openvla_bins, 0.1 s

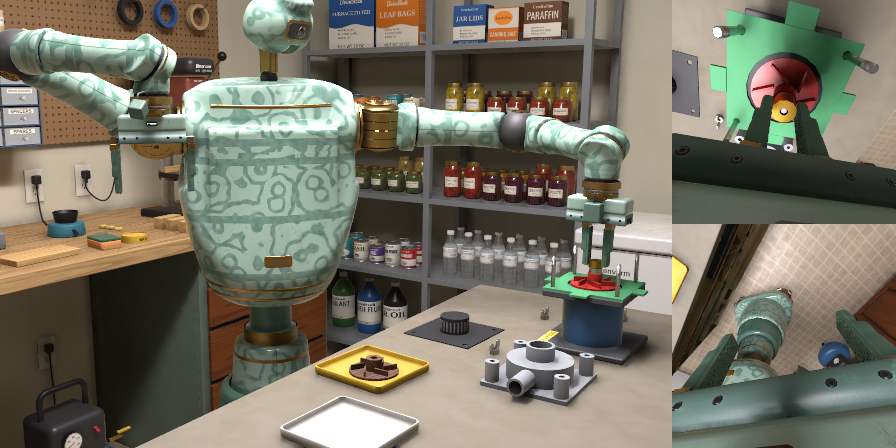R -313 -67 1296, 0 98 18, -98 4 -21, 110. L 498 68 1434, -1 98 18, 79 11 -60, 25. Base. Camera 493, 0 -98 -18

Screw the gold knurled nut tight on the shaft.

128 128 128 128 128 128 255 128 128 128 128 172 136 34 128 128 128
